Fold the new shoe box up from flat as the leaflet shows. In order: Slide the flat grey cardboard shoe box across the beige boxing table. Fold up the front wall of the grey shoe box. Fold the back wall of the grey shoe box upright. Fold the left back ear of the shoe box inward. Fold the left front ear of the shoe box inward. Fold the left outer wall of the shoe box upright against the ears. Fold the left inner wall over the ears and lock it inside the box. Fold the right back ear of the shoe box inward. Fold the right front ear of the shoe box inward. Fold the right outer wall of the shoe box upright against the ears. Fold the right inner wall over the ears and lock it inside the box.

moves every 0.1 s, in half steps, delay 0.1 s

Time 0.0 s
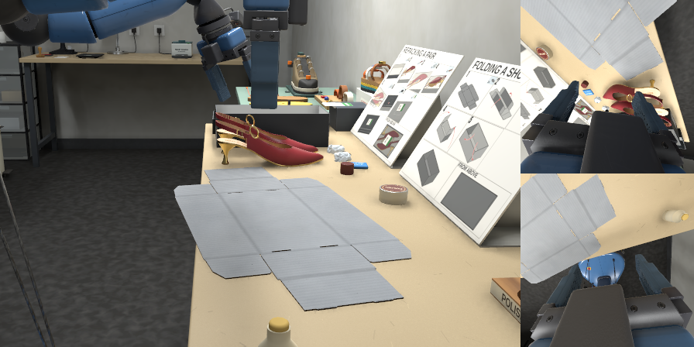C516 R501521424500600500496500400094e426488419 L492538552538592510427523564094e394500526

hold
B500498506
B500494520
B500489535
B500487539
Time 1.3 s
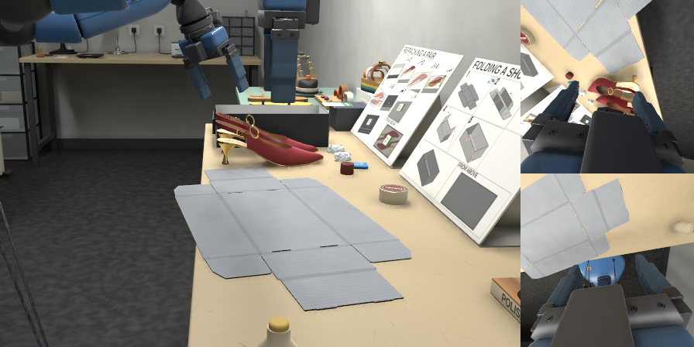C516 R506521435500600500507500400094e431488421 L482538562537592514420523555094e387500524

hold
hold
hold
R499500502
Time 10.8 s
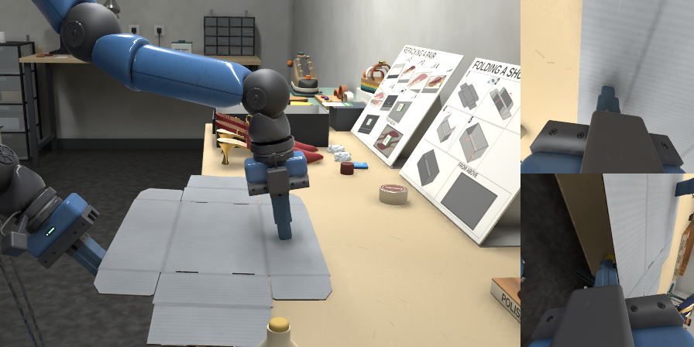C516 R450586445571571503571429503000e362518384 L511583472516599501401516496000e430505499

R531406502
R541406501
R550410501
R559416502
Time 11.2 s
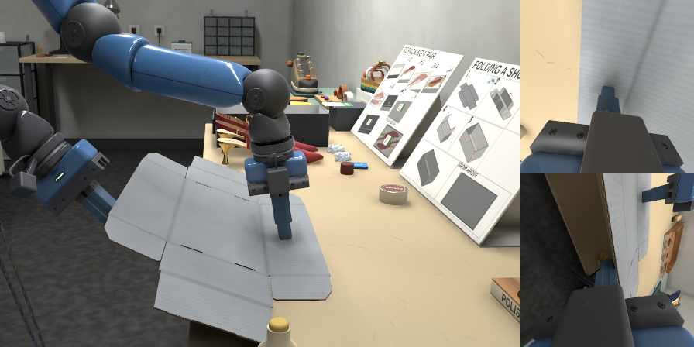C516 R455568446571571503571429503000e360518386 L511583472516599501401516496000e430505499

R567420504
R571428505
R574438504
R544466500
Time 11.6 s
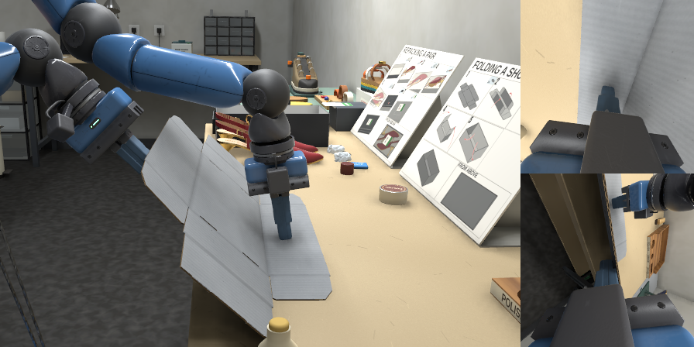C516 R471549446571570503570429503000e367523401 L511583472516599501401516496000e430505499

R497504498500500500500
R457538498
R437560498
R435574497
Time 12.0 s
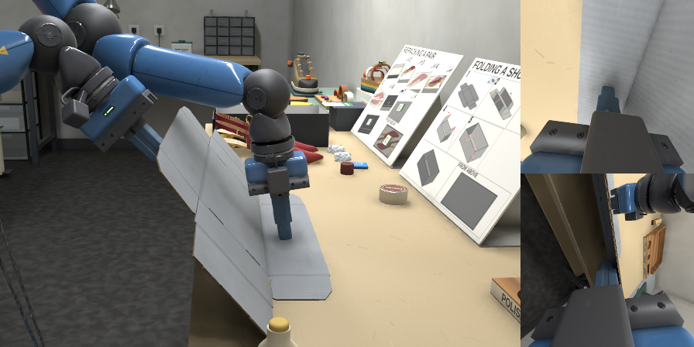C516 R468551446571571503571429503000e363521395 L511583472516599501401516496000e430505499

R440582495
R448588498 L495498501499500502500
R457592498 L488480500498500503500
R466586499 L464468498500500507500
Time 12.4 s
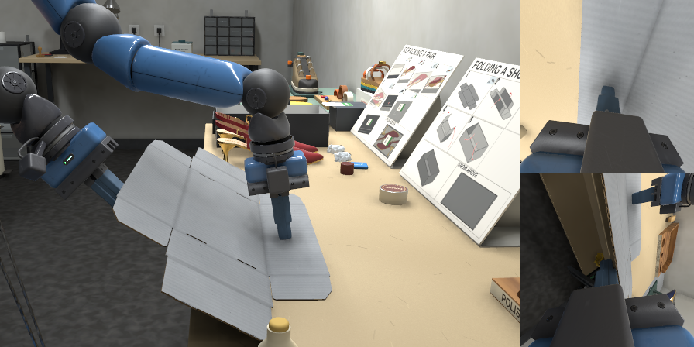C516 R455570446571570503570429503000e360518385 L510582472515599501401515496000e429507500

R473576498 L430468496500500512500
R481552501 L411482497498500515500
R492522502 L410496499499496518500
R502504501 L429512498501496514500
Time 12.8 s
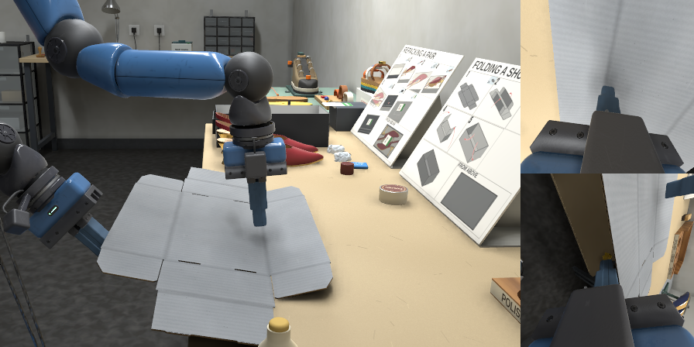C516 R450583445571570503570429503000e362518384 L498577471508600500400508496000e420512502

R510500499500498500500 L457528498499498509500
R515498497 L480532498499500506500
R521498496500498500500 L493526500
R523490500500496500500 L497520501
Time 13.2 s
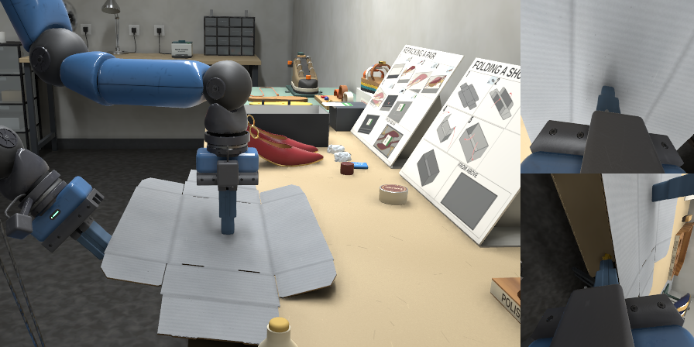C516 R452584445571571503570429503000e361518385 L488582471500600500400500494000e415515503

R521482500 L495522501
R522474501 L495520501
R527470502
R529462503
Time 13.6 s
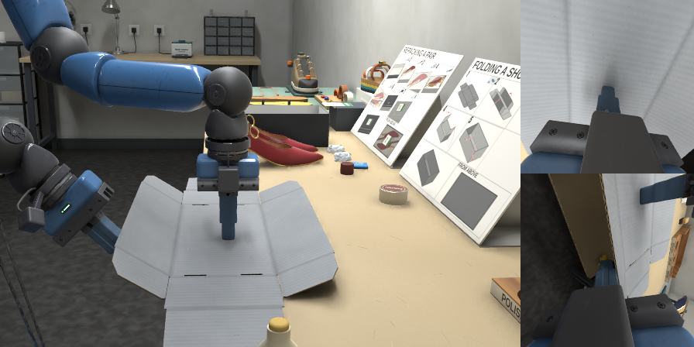C516 R456580445571570505570429505000e360519389 L488583471501600500400501494000e415515503

R527454502
R531454502
R542462504
R555474504
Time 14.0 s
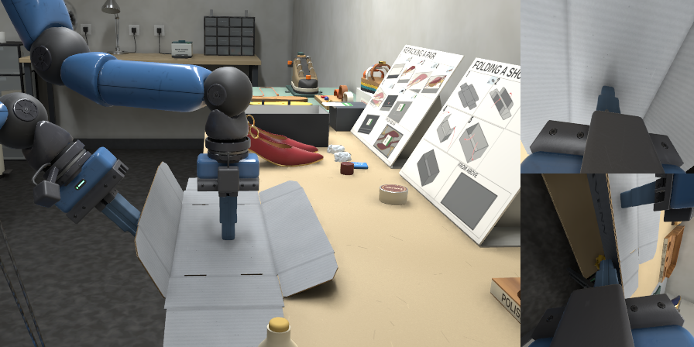C516 R463571445571571505571429505000e361521394 L488583471501600500400501494000e415515503

R562488504
R560502505
R552514502
R538518502
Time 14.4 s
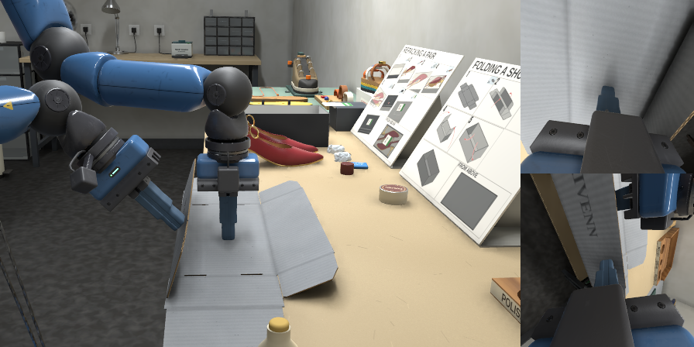C516 R475569446571570505570429505000e367523402 L488583471501600500400501494000e415515503

R528518500
R516512500
hold
hold
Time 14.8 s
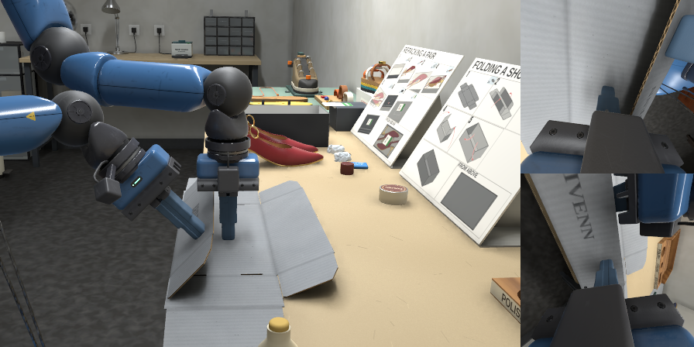C516 R479572447571570505570429505000e370524404 L488583471501600500400501494000e415515503

R501498498499500502540
R492480498500500504540
R484456495499500509540
R474434494499500513540
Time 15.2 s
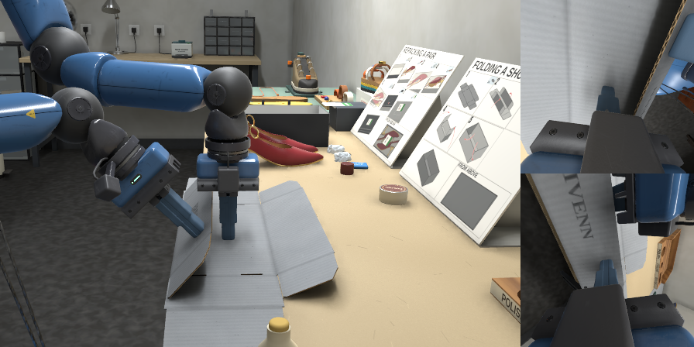C516 R479570446570571505571430505000e369524403 L488583471501600500400501494000e415515503

R472422493499500518540 L495516501
R498432499500500523540 L495502501
R532452509499500530540 L496488507501500498500
R563480518496500530540 L505486526500500479500
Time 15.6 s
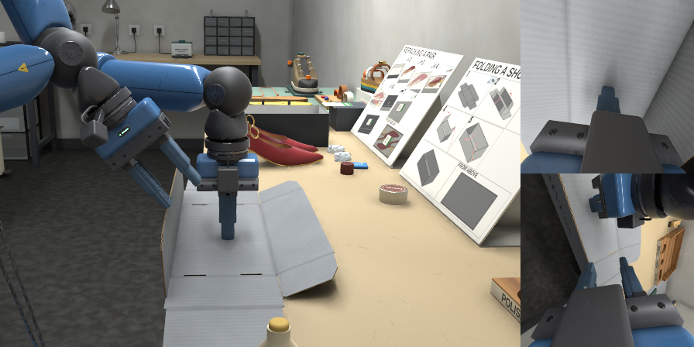C516 R474556445560580504579439505049e371524405 L487583471500600500400500494000e415515503

R581500524497500529530 L510492550503500460500
R587508525497500529500 L510496562503498451500
R584508526497500529500 L509492563502498448500
R583512528497500529500 L510492562504500449500
